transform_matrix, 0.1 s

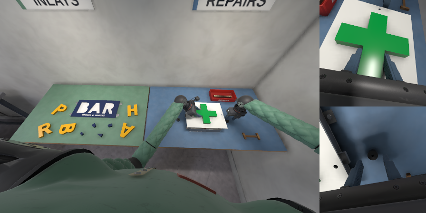R 693 -416 55, 0 0 -100, 17 -99 0, 46. L 670 -175 91, 14 -75 -64, -98 -18 0, 48. Base. Camera 134 9 858, 56 13 -82, 22 -98 -1
right matrix: 0.986 0.170 0.000 0.693 0.170 -0.986 -0.002 -0.416 0.000 0.002 -1.000 0.055; gripper: 0.046
left matrix: 0.117 -0.983 0.138 0.670 -0.634 -0.181 -0.752 -0.175 0.764 0.000 -0.645 0.091; gripper: 0.048
base: 0.000 0.000 0.000

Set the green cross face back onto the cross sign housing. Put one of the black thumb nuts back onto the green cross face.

right matrix: 0.986 0.170 0.000 0.693 0.170 -0.986 -0.001 -0.416 -0.001 0.001 -1.000 0.055
left matrix: 0.116 -0.983 0.139 0.670 -0.628 -0.182 -0.756 -0.174 0.769 0.000 -0.639 0.081; gripper: 0.035
